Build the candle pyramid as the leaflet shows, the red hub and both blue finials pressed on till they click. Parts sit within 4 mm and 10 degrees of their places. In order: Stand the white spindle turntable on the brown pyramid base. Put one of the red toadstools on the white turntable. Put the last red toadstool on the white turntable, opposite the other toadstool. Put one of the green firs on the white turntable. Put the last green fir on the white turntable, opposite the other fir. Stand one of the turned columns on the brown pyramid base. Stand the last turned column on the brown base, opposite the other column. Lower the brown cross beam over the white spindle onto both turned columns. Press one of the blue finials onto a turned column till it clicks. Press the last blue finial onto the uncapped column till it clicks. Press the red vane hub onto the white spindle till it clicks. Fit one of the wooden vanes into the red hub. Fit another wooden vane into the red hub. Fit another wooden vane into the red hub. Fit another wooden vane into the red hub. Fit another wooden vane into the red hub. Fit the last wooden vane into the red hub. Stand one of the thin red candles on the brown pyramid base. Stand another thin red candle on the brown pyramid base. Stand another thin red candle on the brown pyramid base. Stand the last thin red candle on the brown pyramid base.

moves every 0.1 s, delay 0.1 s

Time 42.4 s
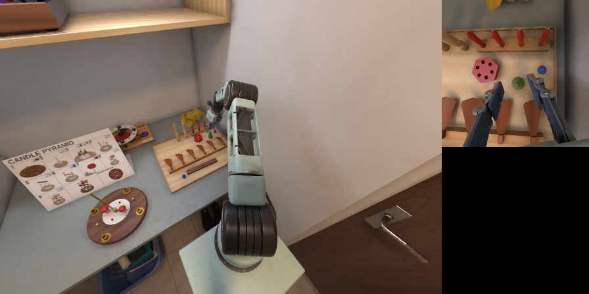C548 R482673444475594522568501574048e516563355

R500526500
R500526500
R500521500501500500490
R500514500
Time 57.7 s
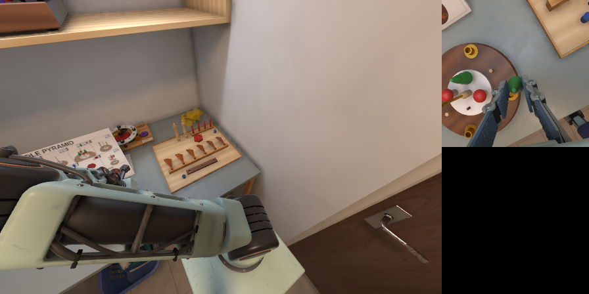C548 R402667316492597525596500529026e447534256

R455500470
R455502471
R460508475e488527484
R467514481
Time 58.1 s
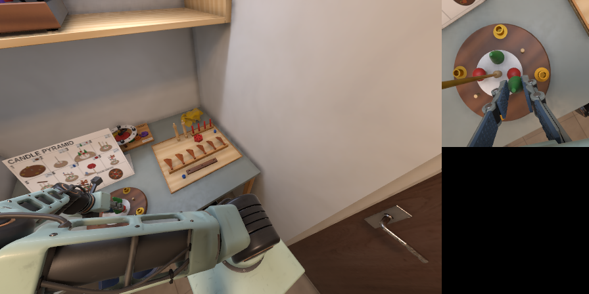C548 R380668301492597525596500529026e441547243

R480515491
R492513499
hold
R500502501
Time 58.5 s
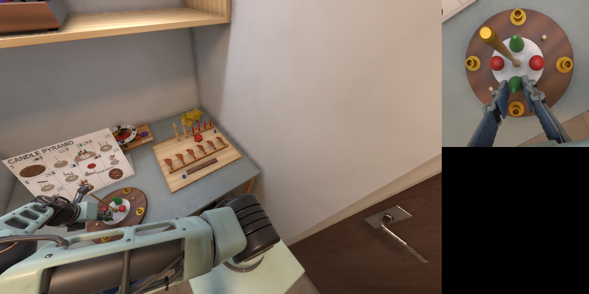C548 R373674298492597525596500529026e438553242

hold
hold
R500501500
R500503500
R500505500500501499500
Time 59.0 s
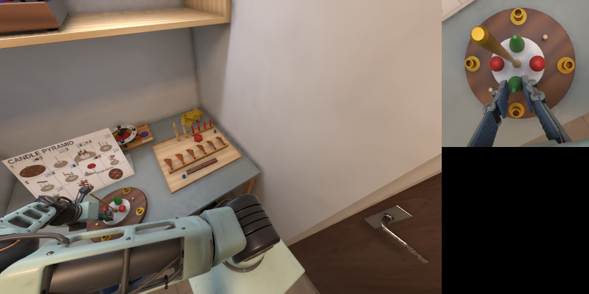C548 R373674298492597525596501530026e438553243

R500506501
R500506501
R501506500
R501505500
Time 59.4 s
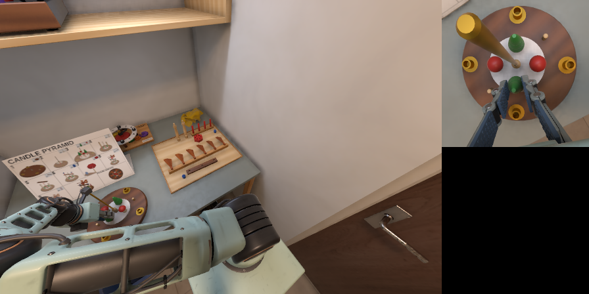C548 R373677298493597525596500529026e437555243

R500505500
R500506500
hold
hold
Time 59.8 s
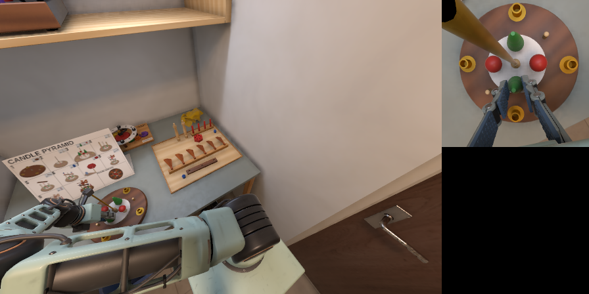C548 R373679298493597525596500529026e436556243

hold
R500500500500500500510
R500500500500500500509
hold
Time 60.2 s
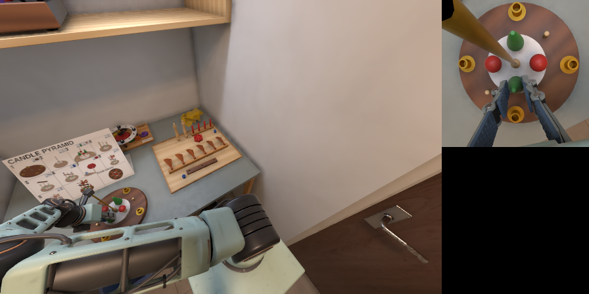C548 R373679298493597525596500529033e436556243

hold
R500496500
R500488500
R499479506
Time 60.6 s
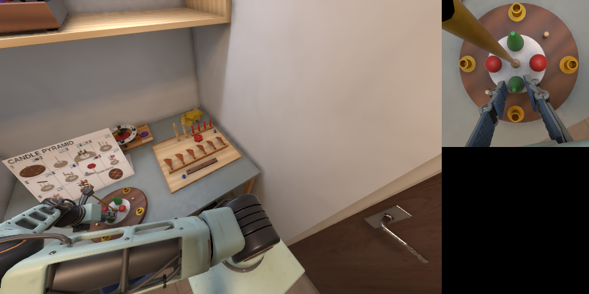C548 R373677298493597525596500529035e437555243

R497473517
R496473531501500500500
R494476542
R492479549501500501500
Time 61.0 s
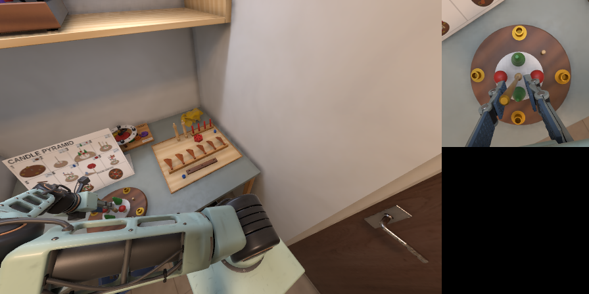C548 R372667307493596526596500529035e438551247

R492481552502500501500e494501528
R492482552e493505528
R492483552
R493483554502500501500
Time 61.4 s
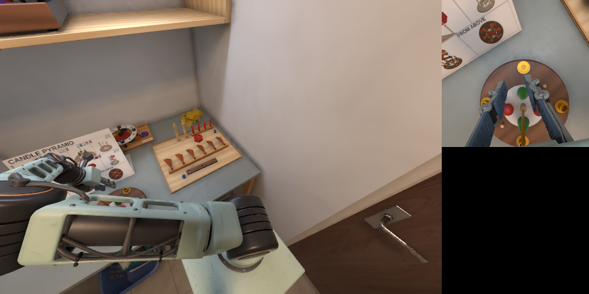C548 R368659330492596527596500529035e435551259

R495485553
R497484552502499501500
R501485554
R506487554502500501500
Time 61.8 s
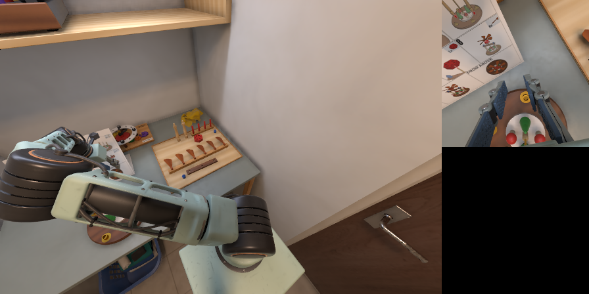C548 R367651356491595529596500529035e434554279

R511489554502500501500
R515491552
R520492551502500501500
R523494549e508503527
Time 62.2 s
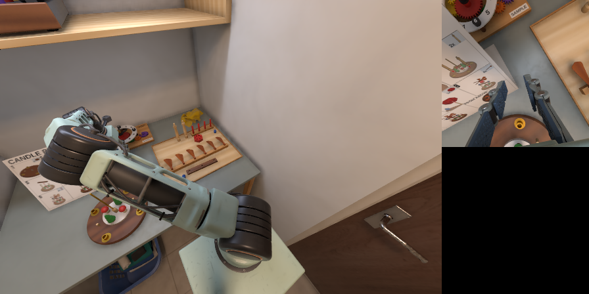C548 R372647376491595531596500529035e435556290

R526495548e510503527
R530497547501500500509e512502529
R533498545e513500528
R534498542e514500527
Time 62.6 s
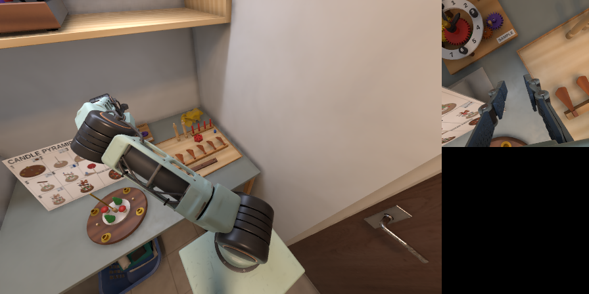C548 R385645399490594532596500529044e441557306

R536500541e515500527
R538502541e516502527
R539502539e517502526
R541502538e519502526
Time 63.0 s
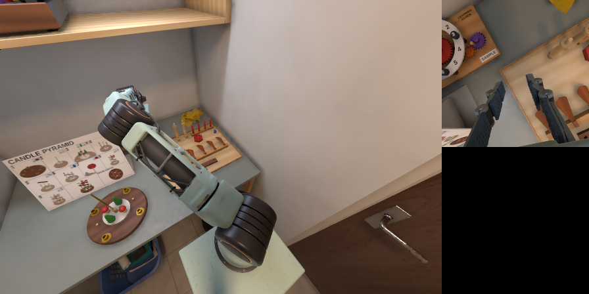C548 R402646416490594532596500529044e448558318

R541502538e520504526
R538503535e519507525
R535503532e519508523
R528502525e516507518
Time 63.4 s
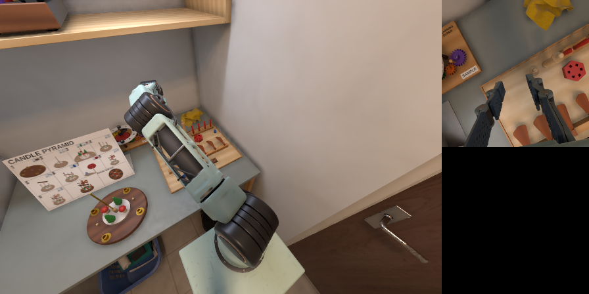C548 R417647430490594532596500529044e454560327

R519501518e511506512
R510500510
hold
R500500500
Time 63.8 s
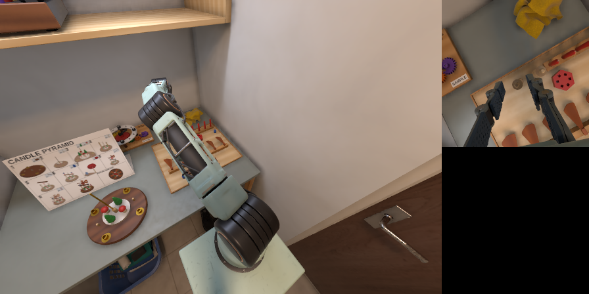C548 R424647437490594532596500529044e459563333

hold
hold
R500509501
R499519501
R499528500
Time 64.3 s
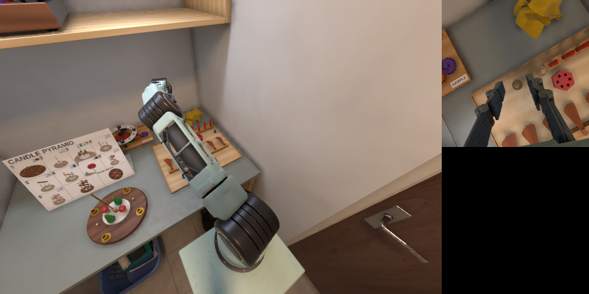C548 R424650437490594532596500529044e459565334

R500529500501499501490
R501524500
R500515500500500500500
R500506500
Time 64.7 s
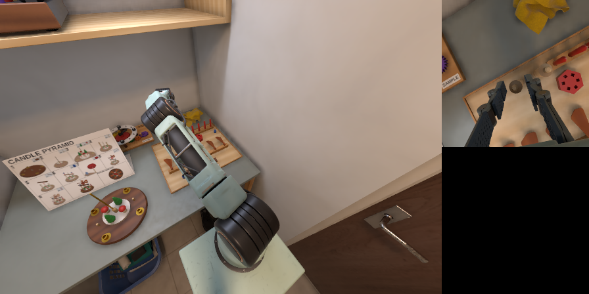C548 R424660437489594532595501530034e458569335

R500502500
hold
R500500500500500500484
hold
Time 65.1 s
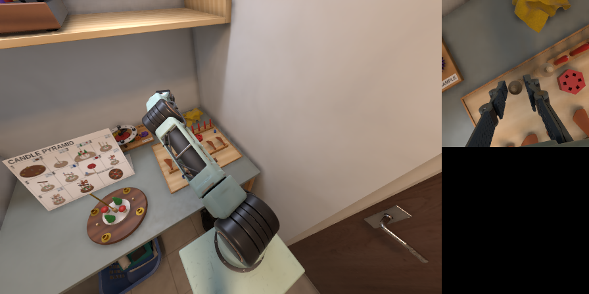C548 R423662437490594532595500530034e458569335

hold
hold
hold
hold
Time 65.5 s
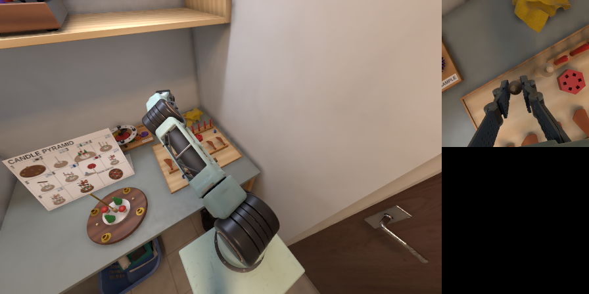C548 R424662437490594532595500530022e459569335

R500500500500500500495
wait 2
R500493500
R500486499
R498480496
R495480492
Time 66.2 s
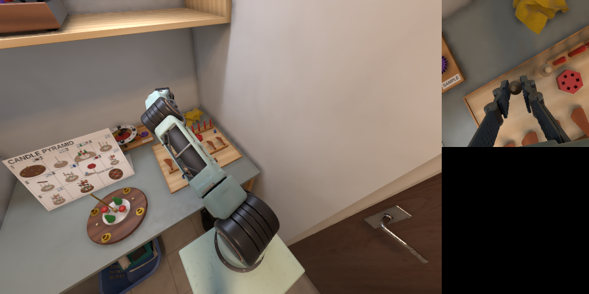C548 R423658437490594532595500530022e459567335

R487481480
R480485466
R475487457
R474489455e481478463
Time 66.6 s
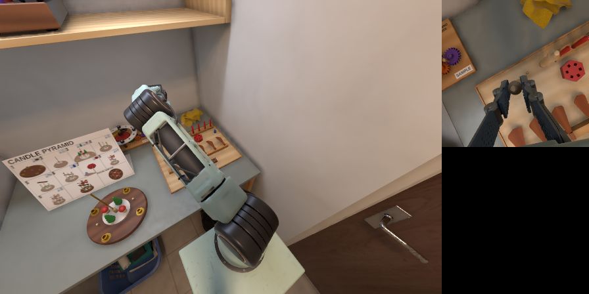C548 R416649424489594533595501530022e453555323

R473491455e482482463
R472491455e485484464
R472491454e487484464
R474491455e489487465
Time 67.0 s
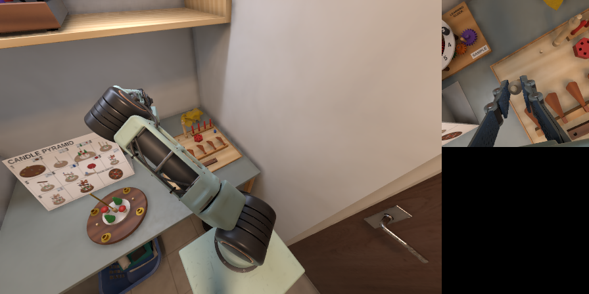C548 R405646406489594533595500530022e448549311

R473491455
R473491454
R472490453
R473491454
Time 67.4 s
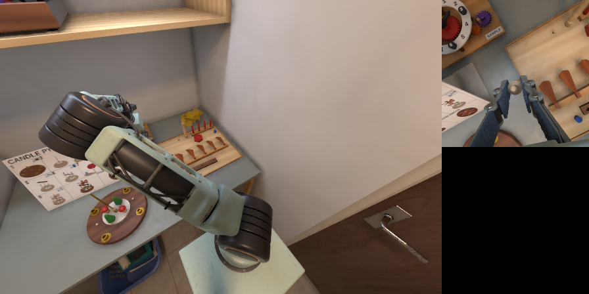C548 R394642386489594533595500530022e444543295

R473491455
R472491454
R473491454e494500468
R474493454
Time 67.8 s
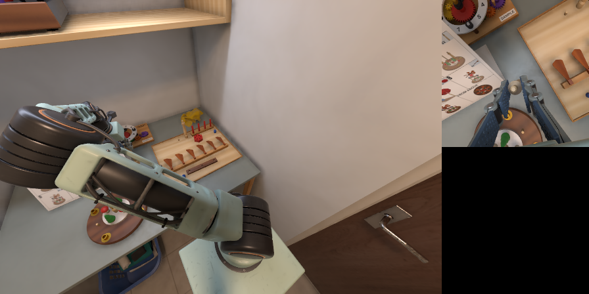C548 R382638366490594533596500530022e442541281

R474495452
R476497452
R477499452
R478501450
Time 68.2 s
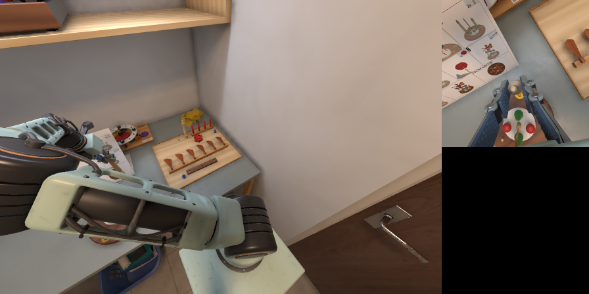C548 R370636343490594533596500530022e440541265

R480504451
R481506450
R483509450e498510471
R485512450
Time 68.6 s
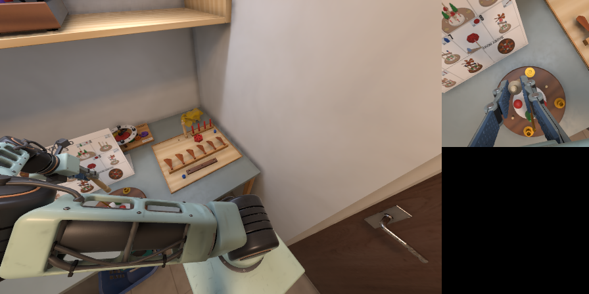C548 R363637324490594533596500530022e440543256

R489516450
R491520450
R494520457
R497519465
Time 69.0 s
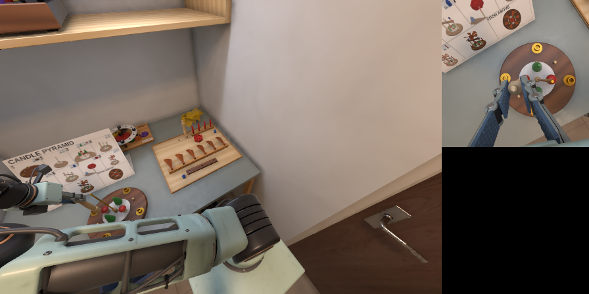C548 R358646301490594533596500530022e440550242

R499514476
R500509486499500500500
R501505494
hold
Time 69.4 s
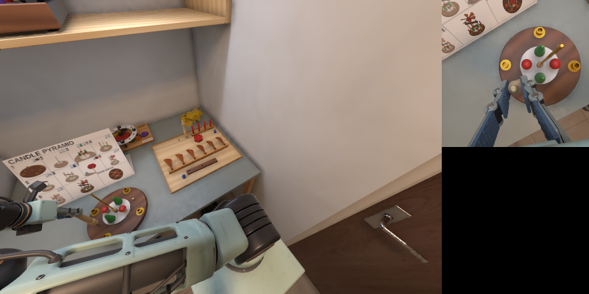C548 R358651293490594532596500530022e440552238

hold
R500499500
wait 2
R500501500
R500504500501501500500
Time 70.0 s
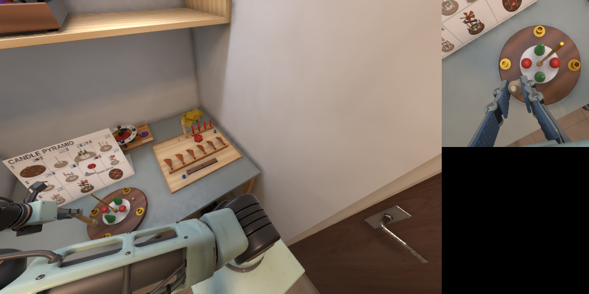C548 R358651293490594532596500530022e440552238

R500506500
R499506500500501501500
R499505500
R500506501
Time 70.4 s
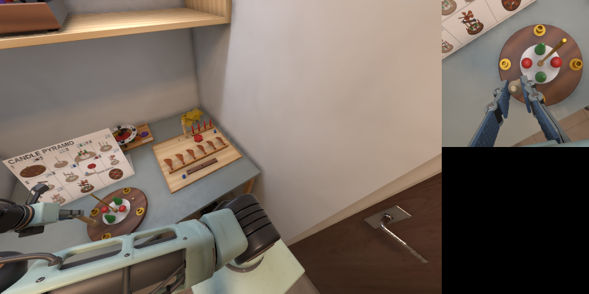C548 R358653293489594533596501528022e440553237

R501506500
R500506500
R500506500
R500506500
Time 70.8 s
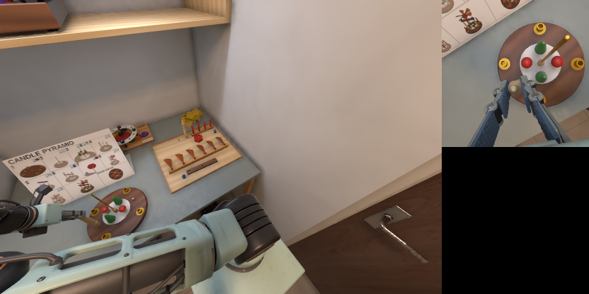C548 R358656293489594533596501528022e439554238

R500505500
R500505500
R500505500
hold
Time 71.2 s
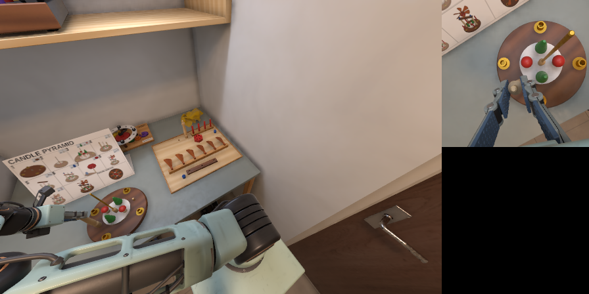C548 R358658293489594533596501528022e439555238

R500501500
hold
hold
R500500500500500500514
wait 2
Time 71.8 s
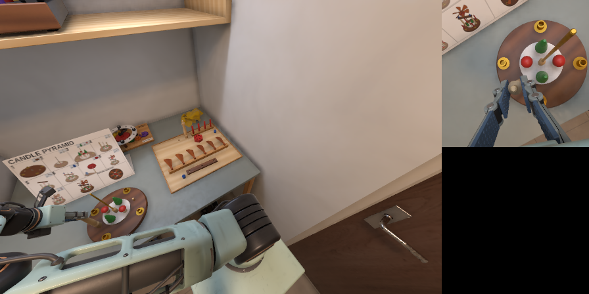C548 R358659293489594533596501528027e438556238

hold
R500496500
R500488498
R502475498
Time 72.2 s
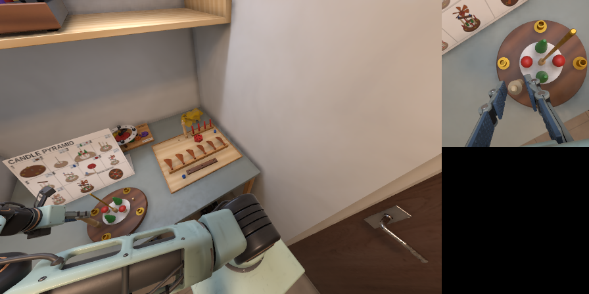C548 R358658293489594533596501528036e439555238

R506461499e512481495
R510453506e515475499
R515455517
R520463530
